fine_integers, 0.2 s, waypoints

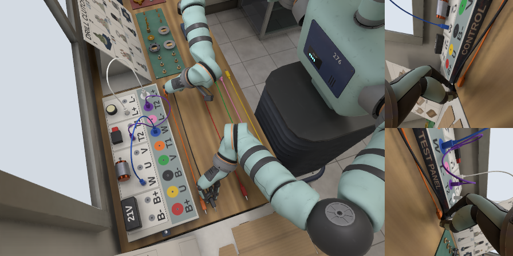R 522 -190 43, 0 -54 -84, 100 -3 2, 2, tips 13 29 105, 13 49 106, 6 37 54. L 518 217 43, 0 55 -84, -99 -12 -8, 1, tips 12 -30 104, 13 -50 106, 6 -37 54. Base. Camera 589 328 746, -11 -44 -89, -95 30 -3
52184,-19034,4251,19249,18600,-5490,168,1251,2876,10455,1315,4866,10609,563,3741,5391,51837,21663,4313,-20064,17393,5188,74,1232,-3041,10440,1298,-5044,10586,574,-3706,5445,0,0,0

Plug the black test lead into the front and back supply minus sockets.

52906,-17974,5805,20238,19132,-4247,0,1323,3633,10230,1419,4030,10322,557,3733,5398,52591,22234,5869,-21412,17106,3661,0,1266,-3692,10227,1412,-4315,10342,567,-3703,5443,6,6,3
